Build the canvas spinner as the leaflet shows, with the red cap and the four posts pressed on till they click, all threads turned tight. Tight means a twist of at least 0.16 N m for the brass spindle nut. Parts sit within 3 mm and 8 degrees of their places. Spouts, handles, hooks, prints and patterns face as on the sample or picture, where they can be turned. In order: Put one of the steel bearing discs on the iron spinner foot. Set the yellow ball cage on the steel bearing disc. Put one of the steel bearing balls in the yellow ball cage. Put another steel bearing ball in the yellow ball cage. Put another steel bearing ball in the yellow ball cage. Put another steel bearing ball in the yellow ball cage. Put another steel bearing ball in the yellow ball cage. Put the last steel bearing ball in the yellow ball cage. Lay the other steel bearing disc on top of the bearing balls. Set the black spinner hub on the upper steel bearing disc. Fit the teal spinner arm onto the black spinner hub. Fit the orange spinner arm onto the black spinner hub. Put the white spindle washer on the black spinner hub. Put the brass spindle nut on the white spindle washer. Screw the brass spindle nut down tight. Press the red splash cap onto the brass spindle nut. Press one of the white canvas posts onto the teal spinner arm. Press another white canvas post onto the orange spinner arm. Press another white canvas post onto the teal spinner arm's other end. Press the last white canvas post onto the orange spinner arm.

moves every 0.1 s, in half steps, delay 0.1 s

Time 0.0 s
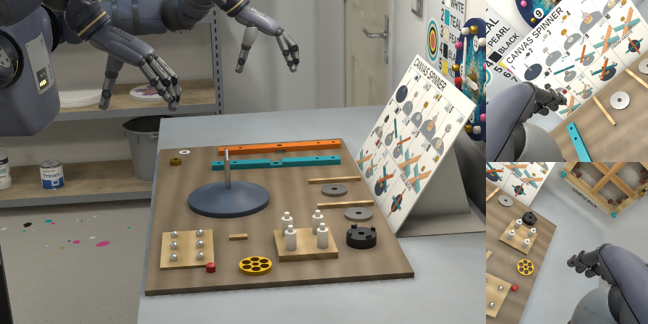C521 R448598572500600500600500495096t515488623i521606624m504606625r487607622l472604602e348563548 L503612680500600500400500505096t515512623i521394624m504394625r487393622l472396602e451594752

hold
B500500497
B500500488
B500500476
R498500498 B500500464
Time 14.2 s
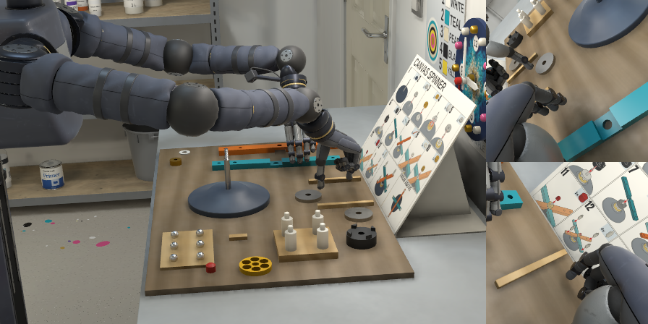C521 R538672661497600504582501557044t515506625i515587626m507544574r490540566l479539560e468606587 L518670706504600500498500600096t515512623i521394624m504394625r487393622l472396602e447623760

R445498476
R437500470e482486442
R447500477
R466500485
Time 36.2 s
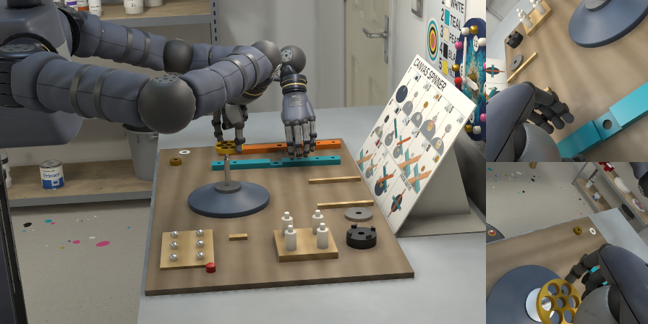C521 R481644651495600498443499582037t515509624i515579625m507545563r489543556l478542551e460597564 L518671706504600500498500600040t515481624i521426626m504426625r488425622l473423609e447623760

R495510515
R498504502
hold
hold
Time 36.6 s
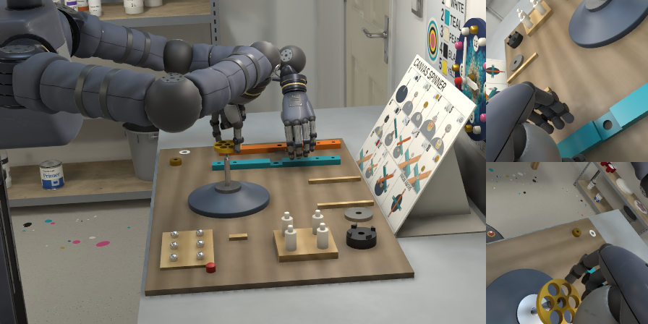C521 R480645654495600498443499582037t515509624i515579625m507545563r489543556l478542551e463598568 L518670706504600501498500600040t515481624i521426626m504426625r488425622l473423609e447624760

R496496504498502500500
R495496507496502502500
R496512504
R498530500
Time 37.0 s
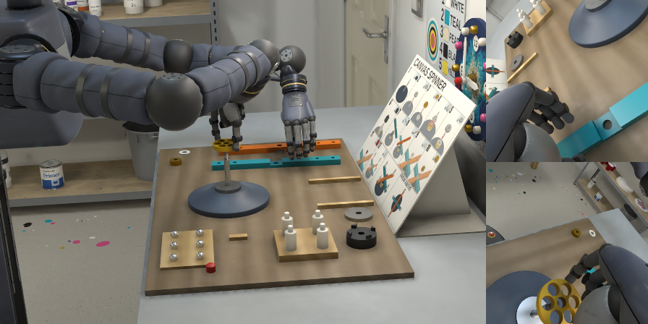C521 R480645655494600496444500583037t515509624i515579625m507545563r489543556l478542551e463597569 L518670706504600500498500600040t515481624i521426626m504426625r488425622l473423609e447624760

R500536498
R500532500
R500534500
R500540500498500502500
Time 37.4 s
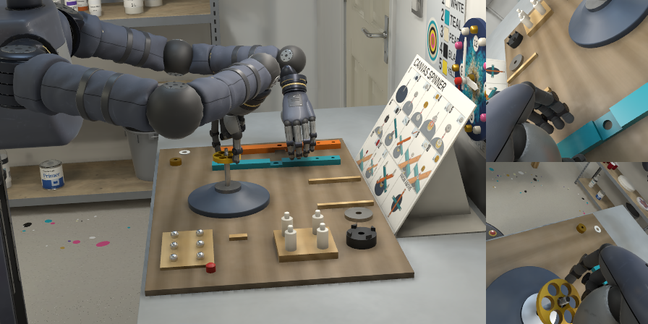C521 R480653655494600496444500583037t515509624i515579625m507545563r489543556l478542551e463601569 L518670706504600500498500600040t515481624i521426626m504426625r488425622l473423609e447624760

R500550500495500507500e506520517
R502556502493500509500e508516523
R502546502495500507500e506518519
R500532500t501510500i501491500e501516508
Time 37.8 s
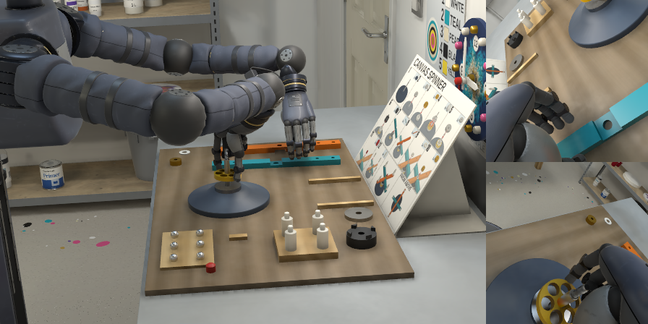C521 R480664655489599492444500583037t515509624i515579625m507545563r489543556l478542551e464605572 L518670706504600500498500600040t515481624i521426626m504426625r488425622l473423609e447623760

R500516500t500503500i500497500
Rt500499500i500501500
Rt500498500i500502500
Rt500497500i500503500
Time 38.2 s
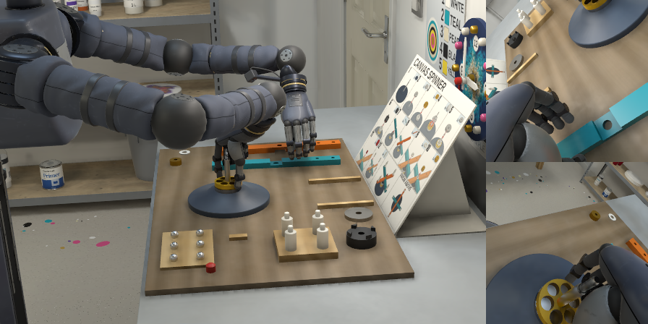C521 R480667655489599492444500583039t515508624i514581625m507545563r489543556l478542551e464607573 L518670706504600500498500600040t515481624i521426626m504426625r488425622l473423609e447623760

Rt500496500i500504500
Rt500496500i500506500m500499505r500500503l500498504
Rt500499500m500499506r500499504l500499503
Rm500500506r501498507l501498505
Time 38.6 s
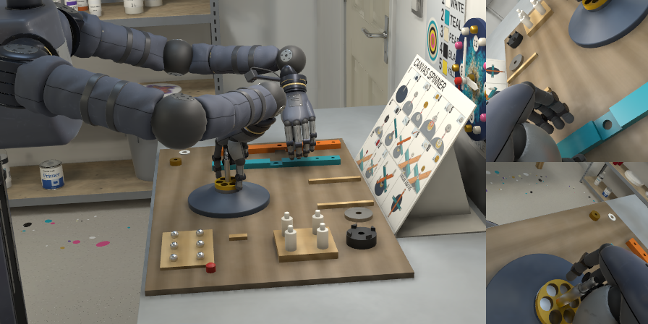C521 R480667655489599492444500583046t515504624i514586625m507544566r489542558l478541553e464607573 L518670706504600500498500600040t515481624i521426626m504426625r488425622l473423609e447623760

Rm499500506r500499504l501499503
Rm499500505r500501503
Rr500500502l500500502
Rm500500502r500500502
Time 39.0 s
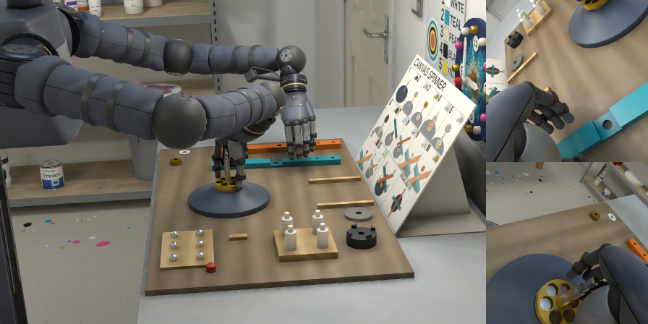C521 R480667655489599492444500583046t515505624i514588625m506544573r490542563l478539557e464607573 L518670706504600500498500600040t515481624i521426626m504426625r488425622l473423609e447623760

Rl500500502
Rr500499501l501500502
R498496500r500499501 L500496500
R498474500r500499501 L500480500
R500448500 L498466500
R500424500 L496484498
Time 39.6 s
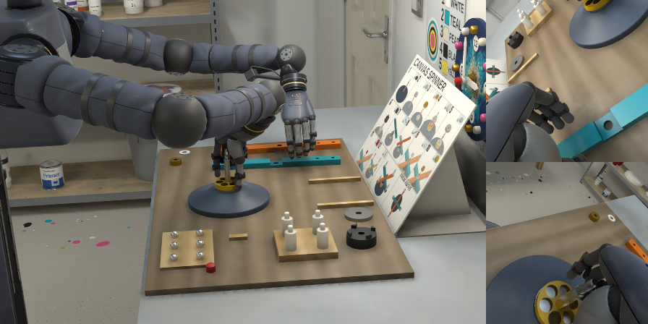C521 R480664655489599492444500583046t515505624i514588625m506544574r490540565l479539559e464606573 L518669706504600500498500600040t515481624i521426626m504426625r488425622l473423609e447623760

R500410500e504456496 L496512498
R500422500e501456494 L498518498
R500446500 L500508500
R500474500
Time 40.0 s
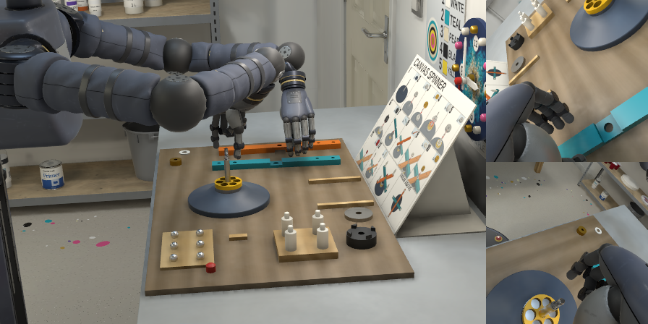C521 R480647655489599492444501583046t515505624i514588625m506544574r490540566l479539559e464598572 L517668706504600501498500600040t515481624i521426626m504426625r488425622l473423609e446623760

R500492500
hold
hold
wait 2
R500502498
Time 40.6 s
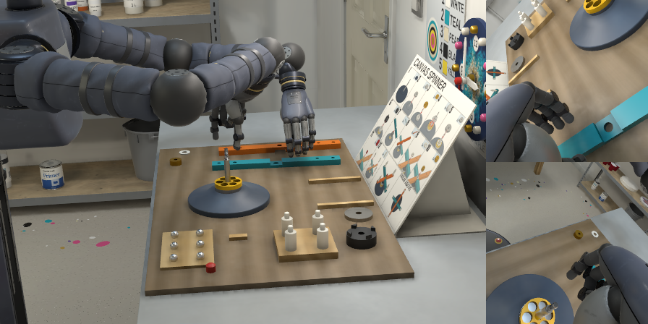C521 R480644655489599492444501583046t515505624i514588625m506544574r490540566l479539559e464597572 L517669706504600500498500600040t515481624i521426626m504426625r488425622l473423609e446623760

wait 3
Ri500502500
Rt500496500i500506500
Rt500490500i500512500
Rt501486499i501514498
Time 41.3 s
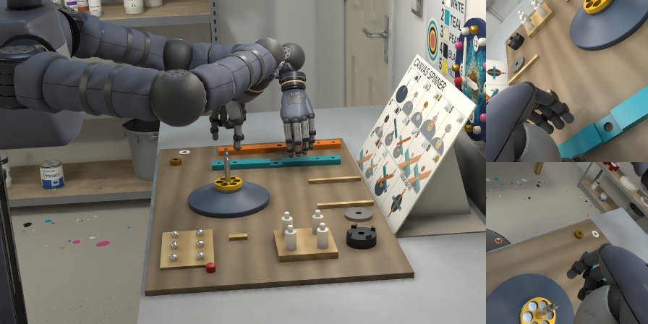C521 R480644655489599492444500583048t515504624i514590625m506544574r490540566l479539559e464597572 L517669706504600500498500600040t515481624i521426626m504426625r488425622l473423609e446623761

Rt501487499i501511498
Rt500493499
hold
hold
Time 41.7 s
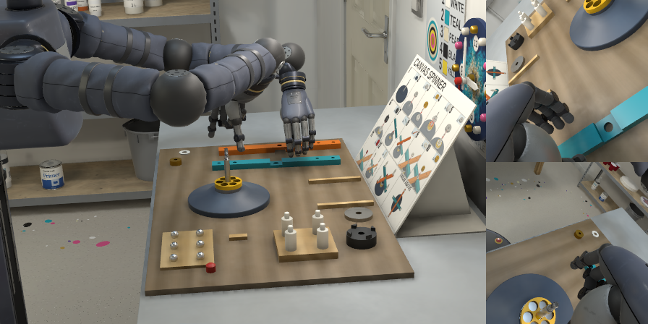C521 R480644655489599492444500583072t515488623i515606624m506544574r490540566l479539559e464597572 L517669706504600500498500600040t515481624i521426626m504426625r488425622l473423609e446623761

hold
R498492500t500509501i500492502
R497484494t500511501i500488502
R494492479500498500500t500513500i500488501
R488508463502496500500t500510496i500488494
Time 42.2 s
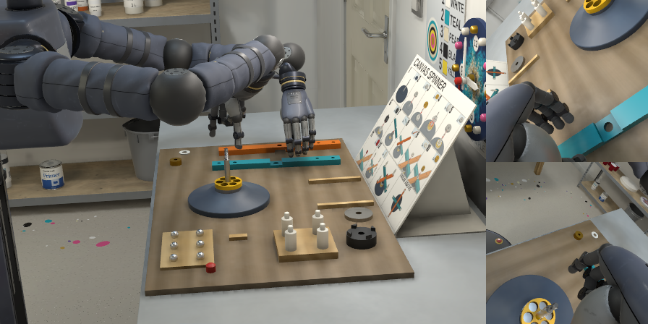C521 R480642654489599492443501582057t515498624i515596626m506544574r490540566l479539559e464596571 L517669706504600500498500600040t515481624i521426626m504426625r488425622l473423609e446623761

R485520453504494498500t500511490i500489489
R484524447504492496500t501512483i501488483
R482526446504490498500t501510486i501490488
R482528446502490498500t501512492i501490494e469508455
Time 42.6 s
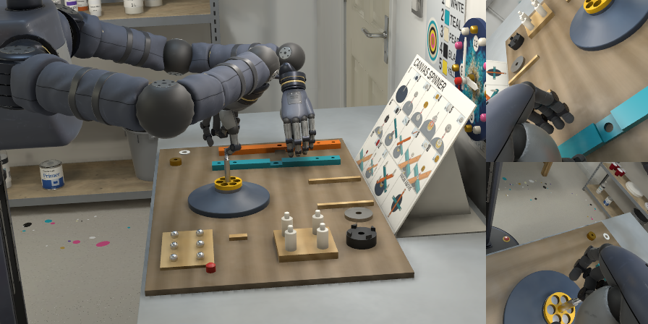C521 R476647643492599494439500579032t517514611i516579611m506544574r490540566l479539559e460598563 L517669706504600500498500600040t515481624i521426626m504426625r488425622l473423609e446623760

R482528446502492498500t501510498i501490499e470504459
R484528445504492498500t500504500i500495500
R484530445504490496500t500501500i501496500
R484530445502490496500i500498500
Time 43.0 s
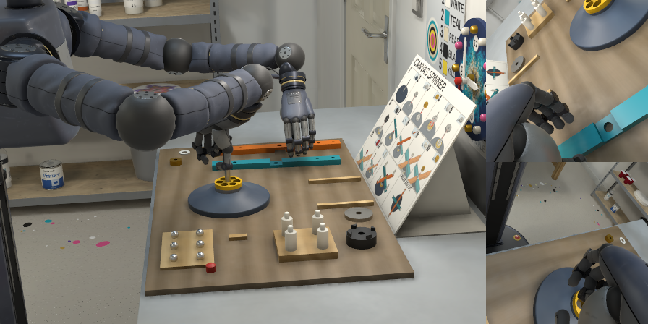C521 R473653632494600496434499575018t517523607i517569608m506544574r490540566l479539559e453601554 L517669706504600500498500600040t515481624i521426626m504426625r488425622l473423609e446623760

R482528448502490498500
R482528448504492498500t500503500
R484530447504492496500t500505498i501494497m500500499r500500499l500500499
R485534449502490496500t500503500i500499500m501500500r500500501l500500501
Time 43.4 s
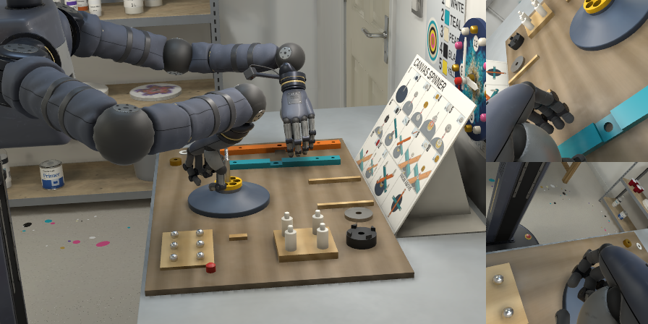C521 R469660620497600498429499570016t517525607i517567608m506544574r490540566l479539559e445603546 L517669706504600500498500600040t515481624i521426626m504426625r488425622l473423609e446623760

R485536455502490498500t501505498i501495498m500500499r500500499l500500499
R488538461502492498500t500500501i499503501m500500501r500500501l500500501e476500480
R491536471502496498500
R494532483t500498501
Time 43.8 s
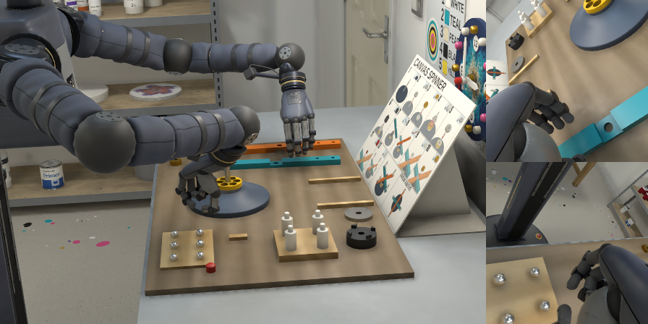C521 R467668611500600500425500566011t517528606i518565607m506544574r490540566l478539559e438604540 L517669706504600500498500600040t515481624i521426626m504426625r488425622l473423609e446623760

R497526492500498500500t500499500i500501500
R500520498
R500510500500500500500
hold
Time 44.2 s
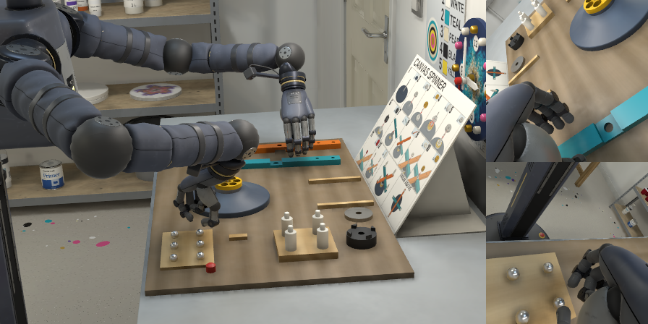C521 R466673609500600500424500565013t517527606i517567607m506544574r490540566l478539560e437606540 L517669706504600500498500600040t515481624i521426626m504426625r488425622l473423609e446623760

R500500500
hold
R500502502
R503516506
R507532507
